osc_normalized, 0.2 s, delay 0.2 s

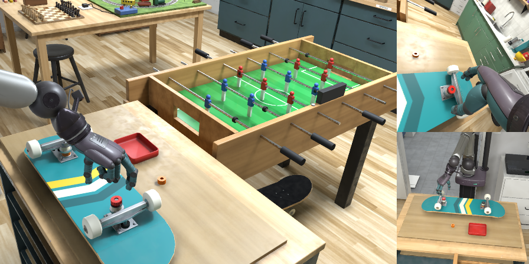R 486 -133 169, -1 1 -100, 79 -61 -1, 77, tips 15 0 124, 23 90 125, 6 94 125, -10 40 66, -21 39 60. Camera 196 -854 774, 51 69 -52, 82 -57 6

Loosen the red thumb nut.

[0.013, -0.004, -0.015, -0.002, 0.003, -0.611, 0.13, 0.001, 0.042, 0.001, -0.001, -0.037, 0.001, 0.000, -0.052, 0.000, 0.000, 0.000, 0.000, 0.000, 0.000, 0.000]
